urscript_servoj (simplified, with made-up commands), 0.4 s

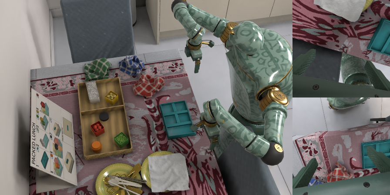R joints 127 44 -77 132 -106 124 -131, 382 -154 207, 0 0 -100, 0 100 0, 110. L joints 127 62 -84 115 158 -134 106, 473 293 208, 0 0 -100, 0 -100 0, 110. Torso joints 147. Base. Camera 952 1074 1629, -15 -59 -79, -96 26 -1
right: servoj([2.2085, 0.7616, -1.3355, 2.3034, -1.8525, 2.1660, -2.2876])
right: rq_move(0)
left: servoj([2.2211, 1.0884, -1.4708, 2.0131, 2.7527, -2.3462, 1.8490])
left: rq_move(0)
set_torso([0.147])
set_base([0.000, 0.000, 0.0000])

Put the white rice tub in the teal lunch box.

set_base([0.022, -0.007, -0.0005])
